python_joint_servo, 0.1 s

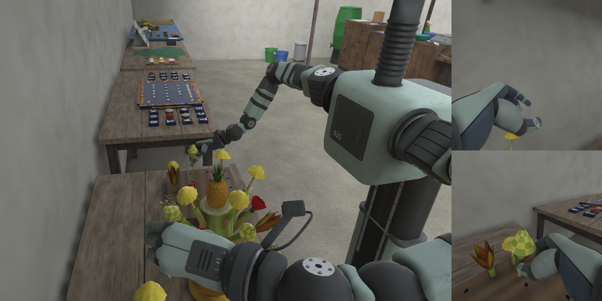R joints 71 87 47 94 -28 18 -20, 436 -509 853, 63 41 -66, 52 -86 -4, 1, tips 13 30 104, 14 50 105, 5 37 54, -8 35 49. L joints 125 67 42 85 -15 -28 -32, 609 291 1214, 27 -82 -50, -87 2 -50, 16, tips 13 -19 104, 13 -59 105, 6 -36 62, -9 -33 55. Torso joints 798. Base. Camera 626 617 1513, -25 -85 -47, -96 26 3
right.servo_j([1.246, 1.516, 0.828, 1.643, -0.482, 0.306, -0.350])
right.gripper.move(0.001)
right.move_thumb(0.013, 0.030, 0.104)
right.move_index(0.014, 0.050, 0.105)
right.move_middle(0.005, 0.037, 0.054)
right.move_ring(-0.008, 0.035, 0.049)
left.servo_j([2.178, 1.167, 0.738, 1.481, -0.264, -0.497, -0.552])
left.gripper.move(0.016)
left.move_thumb(0.013, -0.019, 0.104)
left.move_index(0.013, -0.059, 0.105)
left.move_middle(0.006, -0.036, 0.062)
left.move_ring(-0.009, -0.033, 0.055)
torso.move(0.798)
base.move(0.000, 0.000, 0.000)

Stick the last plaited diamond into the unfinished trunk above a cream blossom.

right.servo_j([1.244, 1.546, 0.798, 1.734, -0.599, 0.155, -0.480])
right.gripper.move(0.000)
right.move_thumb(0.013, 0.037, 0.102)
right.move_index(0.015, 0.042, 0.102)
right.move_middle(0.005, 0.037, 0.053)
left.servo_j([2.177, 1.165, 0.739, 1.480, -0.265, -0.496, -0.551])
left.move_index(0.013, -0.060, 0.105)
left.move_middle(0.005, -0.037, 0.062)
